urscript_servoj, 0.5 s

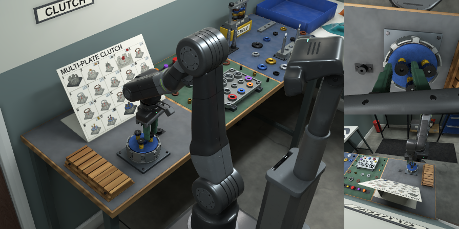R joints 1 20 105 0 55 168, 424 -73 963, 0 0 -100, -19 98 0, 33. Torso joints 434. Base. Camera -395 713 1945, 53 -58 -62, -73 -69 2
servoj([0.0195, 0.3495, 1.8397, -0.0030, 0.9537, 2.9370])
rq_move(178)
set_torso([0.434])
set_base([0.000, 0.000, 0.0000])

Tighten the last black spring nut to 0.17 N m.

servoj([0.0186, 0.3507, 1.8417, -0.0043, 0.9498, 2.2752])
rq_move(183)
set_base([0.000, 0.000, -0.0001])
